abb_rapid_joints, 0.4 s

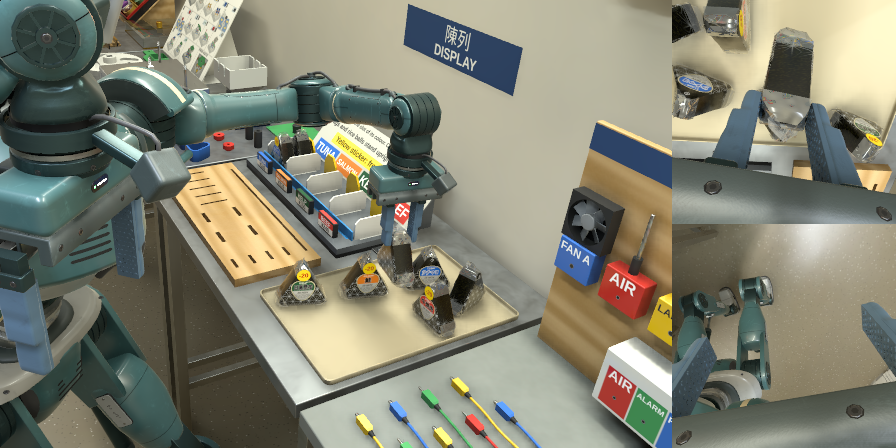R joints 165 58 -125 99 -49 116 -142, 324 -331 412, 0 0 -100, 0 -100 0, 110. L joints 87 50 -72 97 89 -105 -8, 478 260 173, 0 0 -100, -81 -58 0, 35. Torso joints 385. Base. Camera 591 -670 725, -20 84 -50, 96 27 7
T_ROB_R: MoveAbsJ [165.1,58.0,-125.5,99.2,-49.4,115.5,-141.6], vmax, fine, tool0;
T_ROB_R: g_MoveTo 110.0;
T_ROB_L: MoveAbsJ [86.5,50.4,-72.5,97.0,89.5,-104.9,-8.4], vmax, fine, tool0;
T_ROB_L: g_MoveTo 34.7;
Set_torso [385.4];
Set_base [0.0,0.0,0.0];

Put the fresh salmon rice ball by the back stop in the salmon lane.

T_ROB_R: MoveAbsJ [165.1,58.4,-125.6,99.8,-49.5,115.2,-141.4], vmax, fine, tool0;
T_ROB_L: MoveAbsJ [90.7,62.6,-69.2,102.2,94.8,-110.8,16.6], vmax, fine, tool0;
T_ROB_L: g_MoveTo 32.3;
Set_torso [388.4];
Set_base [0.1,0.0,0.0];
